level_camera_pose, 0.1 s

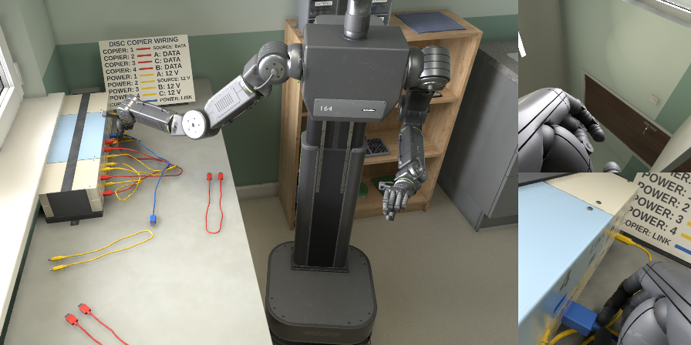R -515 946 1432, -33 94 -7, -19 1 98, 0, tips 12 30 91, 16 45 93, 5 38 53, -9 36 47, -18 35 43. L 346 850 893, -33 50 -80, 43 84 34, 13, tips 14 -22 91, 14 -57 91, 5 -37 62, -9 -34 56, -18 -33 50. Base. Camera 1783, 0 62 79, 100 -1 0
R371736608467594493481501598000t500500500i500500500m500500500r500500500l500500500 L586713473467550420543584534013t500500500i500500500m500500500r500500500l500500500 B500500500

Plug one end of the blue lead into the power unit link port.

R372734608467594493481501598006t501494500i499508500m500499503r500499502l500500501 L586713473467550419542584534013t500501500m500500499
